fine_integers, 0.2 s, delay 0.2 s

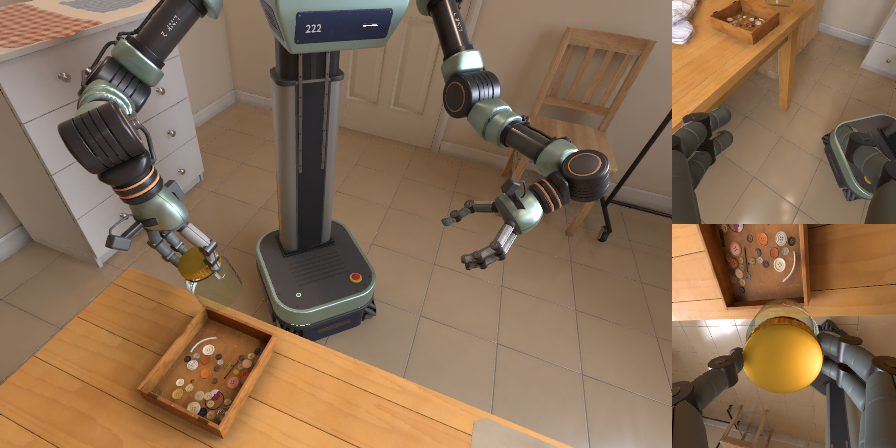R 480 -410 163, 11 28 -95, -74 -62 -27, 59, tips 0 -40 145, 12 35 146, -12 37 146. L 584 58 152, -20 -78 -59, -96 27 -2, 92, tips 0 55 145, 12 -54 146, -12 -54 146. Camera 937 -386 639, -66 33 -68, 39 92 6
47983,-40983,16304,-25826,11744,203,5854,0,-3998,14508,1152,3468,14634,-1152,3663,14648,58393,5801,15231,13895,-18439,7237,9174,0,5516,14528,1151,-5354,14635,-1152,-5383,14644

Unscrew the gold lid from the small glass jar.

43407,-49679,13727,-27382,13484,168,4400,0,-1054,13731,1151,1042,14049,-1152,1361,14141,58399,5818,15222,13892,-18437,7244,9282,0,5599,14525,1152,-5445,14631,-1152,-5443,14627
